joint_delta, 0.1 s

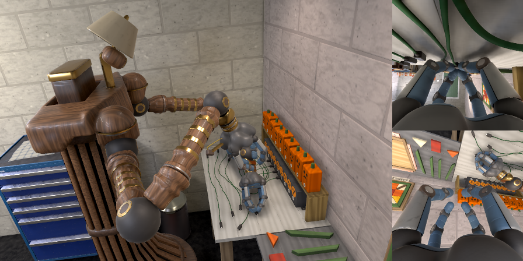R joints 79 91 -59 130 95 -92 -7, 571 -353 411, 42 11 -90, 44 84 31, 35, tips 0 -28 179, 27 0 178, 0 27 178, -27 0 178. L joints 24 78 -111 94 109 -27 -86, 626 -196 27, -5 -76 -65, 70 44 -57, 4, tips 0 15 175, 15 -7 176, 1 -9 172, -8 2 172. Torso joints 310. Base. Camera 364 -1204 986, 2 90 -44, 99 -7 -10

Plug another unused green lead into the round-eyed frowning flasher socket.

R501499500501499500500501t500500500i500500500m500500500r500500500 L498547474537463554595496t500490494i481507489m499510493r510498493 T501 B500500500
